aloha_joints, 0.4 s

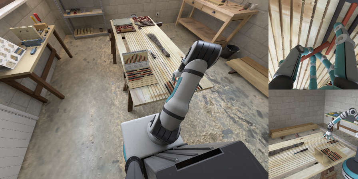R joints 44 41 93 1 43 -96, 491 -411 806, 5 -3 -100, 63 78 0, 11, tips 0 -14 146, 90 -29 145, 8 11 145, -8 11 145, -100 -32 140. Torso joints 604. Base. Head -15 56. Camera 11 166 1538, 54 -14 -83, -26 -97 0
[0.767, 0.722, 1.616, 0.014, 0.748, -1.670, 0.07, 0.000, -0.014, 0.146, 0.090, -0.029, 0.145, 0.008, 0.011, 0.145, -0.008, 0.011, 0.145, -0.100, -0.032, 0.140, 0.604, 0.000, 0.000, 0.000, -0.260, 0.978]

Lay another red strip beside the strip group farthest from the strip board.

[0.906, 0.778, 1.530, 0.040, 0.763, -2.140, 0.00, 0.000, -0.006, 0.141, 0.089, -0.028, 0.146, 0.006, 0.004, 0.142, -0.007, 0.005, 0.142, -0.100, -0.032, 0.140, 0.604, 0.000, 0.000, 0.000, -0.257, 0.978]
